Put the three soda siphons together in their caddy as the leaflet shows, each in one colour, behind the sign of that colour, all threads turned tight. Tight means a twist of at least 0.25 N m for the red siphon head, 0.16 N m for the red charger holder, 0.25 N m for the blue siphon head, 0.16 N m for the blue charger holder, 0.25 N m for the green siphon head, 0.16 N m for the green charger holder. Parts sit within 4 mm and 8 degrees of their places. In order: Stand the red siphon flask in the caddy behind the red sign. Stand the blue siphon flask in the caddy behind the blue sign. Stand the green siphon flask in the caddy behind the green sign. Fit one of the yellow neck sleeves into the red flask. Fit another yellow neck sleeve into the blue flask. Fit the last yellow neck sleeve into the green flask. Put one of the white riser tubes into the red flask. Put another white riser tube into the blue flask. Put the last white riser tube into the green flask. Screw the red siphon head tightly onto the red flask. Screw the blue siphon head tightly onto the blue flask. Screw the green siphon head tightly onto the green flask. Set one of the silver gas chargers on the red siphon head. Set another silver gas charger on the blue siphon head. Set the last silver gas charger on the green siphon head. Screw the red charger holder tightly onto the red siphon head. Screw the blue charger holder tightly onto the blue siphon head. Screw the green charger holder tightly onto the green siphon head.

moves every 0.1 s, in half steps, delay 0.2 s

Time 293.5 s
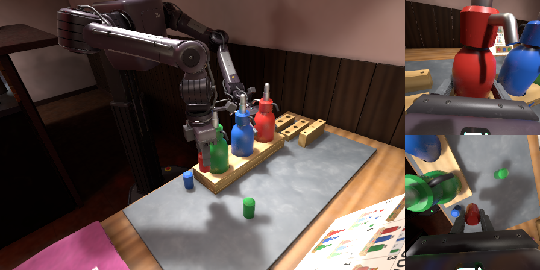C532 R493605382501600500534500406032e424516402 L551623441534523409406500465078e513559562

R533408533500484500500e537442524
R536412538500484500500e542436531
R541418545500484500500e548436539
R547424551500482500500e553442544
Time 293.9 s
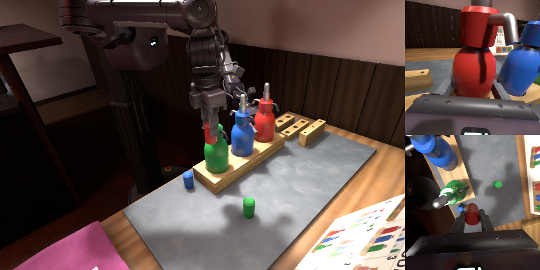C532 R500584387501600500545500411032e428505405 L551623441534523409406500465078e513559562

R552434556500480500500e558450547
R555440561500480500500e561456552
R558448568498480500500e562458558
R561458572498482500500e564462567
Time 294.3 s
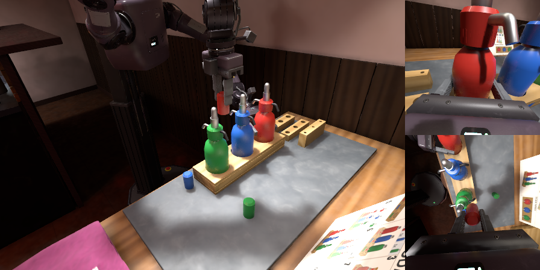C532 R511567398500600500557500418032e437492414 L552623441534523409406500465078e513559562

R563468573500480500500e565472569
R562474575500480500500e566488566
R563484579500478500500e565502563
R563494581500478498500e564510565
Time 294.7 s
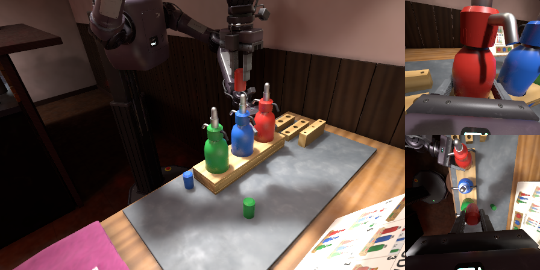C532 R524558413500600500569500427032e450483428 L552623441534523409406500465078e513559562

R561504581500478498500e566518566
R559512580500478500500
R553524577500476500500
R547532567500474498500
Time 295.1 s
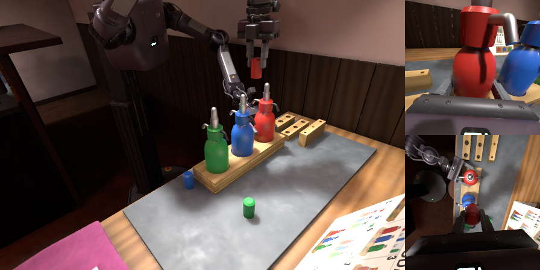C532 R539556430500600500580500440032e462484441 L552623441534523409406500465078e513559562

R530534546500478498500
R513532524500484500500
R502518509500490500500
hold
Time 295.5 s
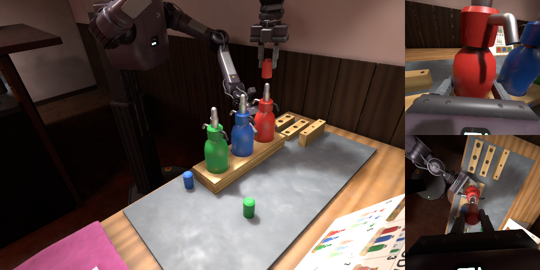C532 R550563444500600500590500456032e472489452 L552623441534523409406500465078e513559562

hold
hold
hold
R493500502
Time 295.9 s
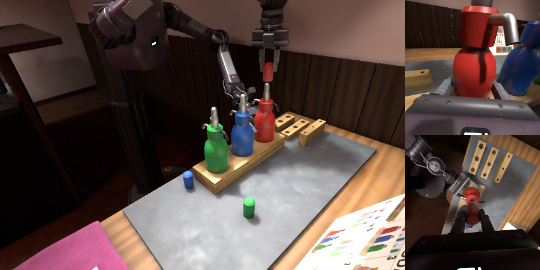C532 R550565445500600500592500460032e473490452 L552623441534523409406500465078e513559562

R491502502
hold
hold
hold
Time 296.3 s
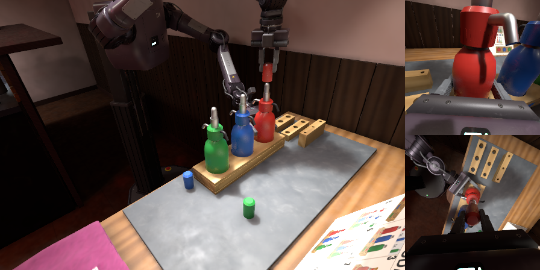C532 R550566445500600500591500460032e472490452 L552623441534523409406500465078e513559562

R497502503
R499506504
R499510504
R497514503
R495520503
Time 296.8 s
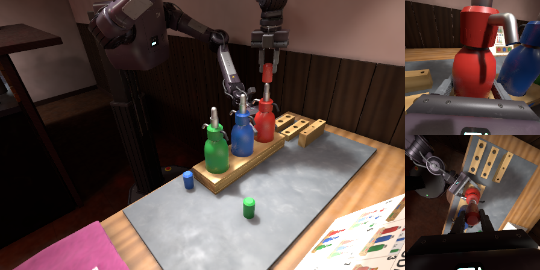C532 R550566445500600500591500460032e472490452 L552623441534523409406500465078e513559562

R495524503
R495530503
R496532501
R496526501
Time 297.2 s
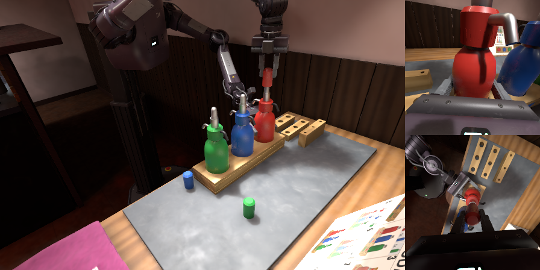C532 R550571445500600500592500460032e473492450 L552623441534523409406500465078e513559562

R495518503
R497508503
R497506503
R497508503
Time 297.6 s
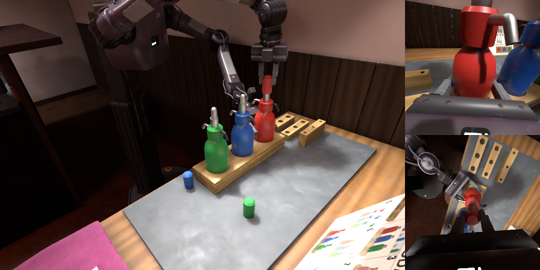C532 R550577445500600500591500460032e473494448 L552623441534523409406500465078e513559562

hold
hold
R497500503500500500500
R497492503
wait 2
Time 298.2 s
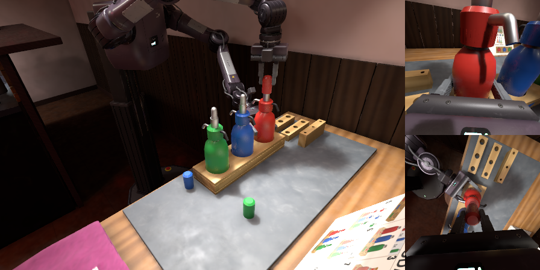C532 R550577445500600500591500459032e473495448 L552623441534523409406500465078e513559562

R495500503
R495504503
R495508503
R498506501
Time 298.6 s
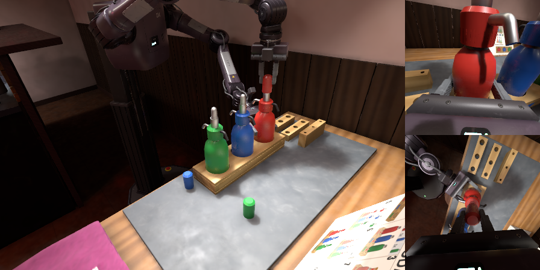C532 R551576445500600500591500459032e473494448 L552623441534523409406500465078e513559562

hold
R495500503
hold
hold
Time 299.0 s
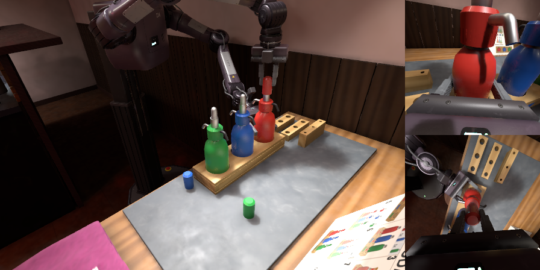C532 R551578445500600500591500459032e473495448 L552623441534523409406500465078e513559562

R497504503
R497508503500508500500
R495506503500546500500
R495502503500586500500
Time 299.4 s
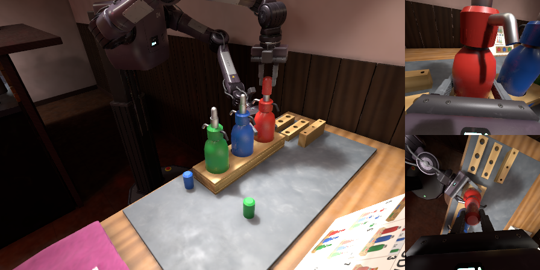C532 R551578445500600500591500459032e473495448 L552623441534523409406500465078e513559562

R495502503500604500500
R495502503500608500500e512524503
R495502503500608500500e509514506
R495502503500608500500e504508507
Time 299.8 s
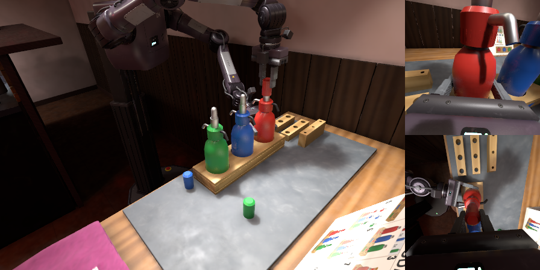C532 R551579445500600500557500418032e474499446 L552623441534523409406500465078e513559562

R497502503500608500500e506510510
R497502505500608500500e508512510
R497502505500608498500e509510506
R497502505500606498500e505506505
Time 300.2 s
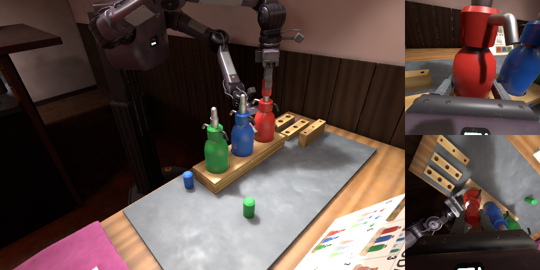C532 R550579445500600499478499402032e475499446 L551623441534523409406500466078e513559562

R497502503502606499500e505506505
R497502505500606498500
R499502506500608498500e505510503
R499502504500608498500e504504507
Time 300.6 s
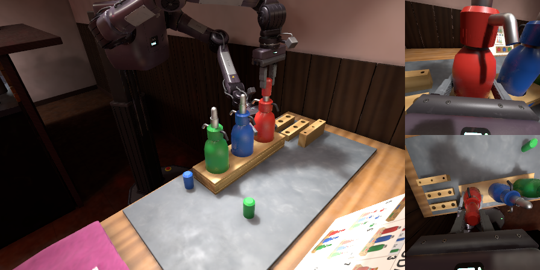C532 R550579445500600500413499450032e475499446 L551623441534523409406500465078e513559562

R499502504500606498500e505506505
R499502504500606498500e503508503
R499502504500608498500e503506505
R499502504500608498500e505506505
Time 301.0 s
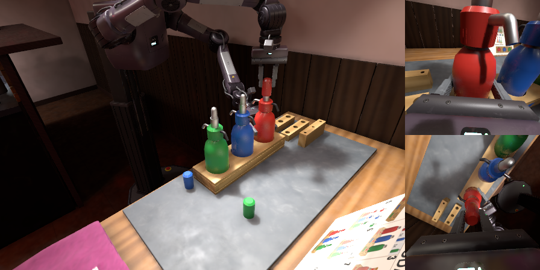C532 R550579445499600500405499530032e475500446 L552623441534523409406500465078e513559562

R499502504499606498500e505510503
R499502504499606498500e505508503
R499502504500608498500e505506505
R499502504500608498500e505506505
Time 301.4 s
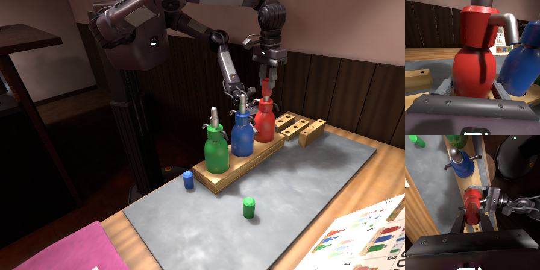C532 R550579445499600500457500590032e475500446 L552623441534523409406499465078e513559562

R499502504499606498500
R497502503499602498500e508518500
R498502501500586498500e507508506
R498502501500566498512
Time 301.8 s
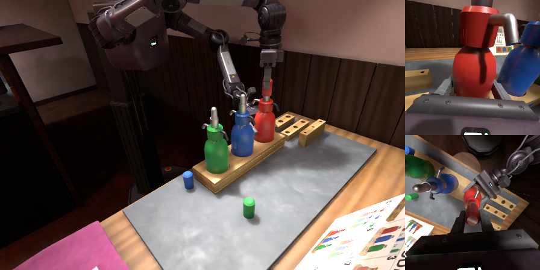C532 R550579445500600500537500593032e475501446 L552623441534523409406499465078e513559562

R497502503500536500500
hold
hold
hold
